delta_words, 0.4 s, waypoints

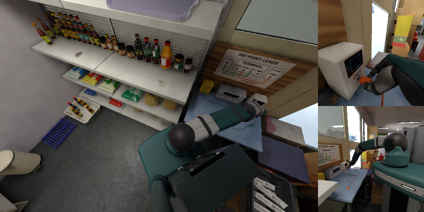R 842 821 451, 22 76 61, 95 -3 -32, 5, tips 15 33 124, 16 60 125, 7 45 62. Base. Camera 867, 0 86 51, 100 0 0

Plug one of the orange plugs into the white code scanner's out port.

R right 2 up 5 tipaway 0 close 5t501515496i502486495m500500500 B500500500
